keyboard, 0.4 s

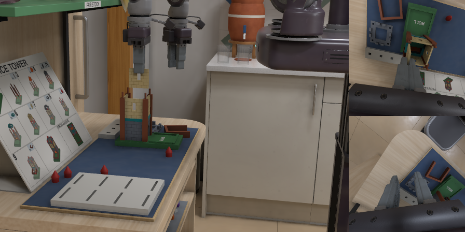R 12 259 1718, -1 100 0, 63 1 -78, 32. L -98 242 1507, 0 100 0, -13 0 -99, 3. Base. Camera 467, 1 25 97, 100 -2 0

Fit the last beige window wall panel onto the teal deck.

L> f8 x3
